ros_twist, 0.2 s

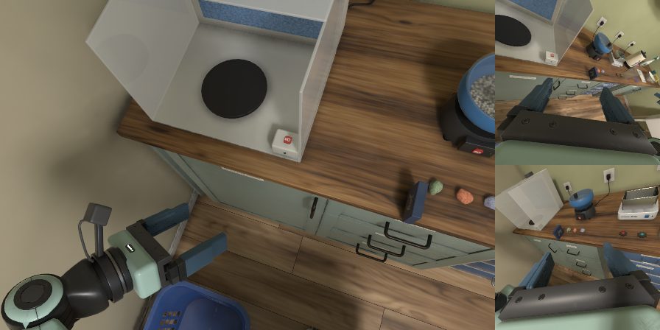R 213 -330 1082, 75 53 -40, 51 -85 -16, 94. L 241 389 1136, 71 -48 -52, -28 -87 41, 90. Camera 205 224 1657, 28 23 -93, 33 -93 -13

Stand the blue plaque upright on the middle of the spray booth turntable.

right_twist: {linear: {x: 0.000, y: 0.000, z: 0.000}, angular: {x: 0.00, y: 0.00, z: 0.00}}
right_gripper: {position: 0.094}
left_twist: {linear: {x: 0.141, y: -0.163, z: -0.075}, angular: {x: 0.25, y: -0.02, z: 0.21}}
left_gripper: {position: 0.087}
